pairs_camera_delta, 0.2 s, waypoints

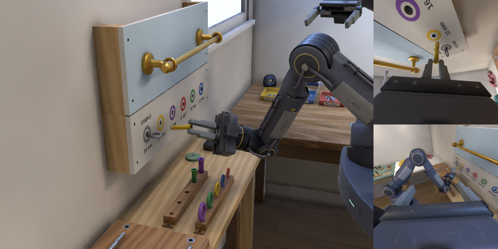R 409 -297 1236, -59 60 -54, -76 -19 62, 110. L 17 7 1117, -91 -21 -36, -10 95 -29, 16. Camera 638, -3 -93 -36

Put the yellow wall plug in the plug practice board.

R: position x=+0 y=+0 z=+0 rotation rx=+0.0 ry=-0.1 rz=+0.0 | L: position x=-9 y=-2 z=+2 rotation rx=+5.4 ry=-4.9 rz=+6.7 grip=-16
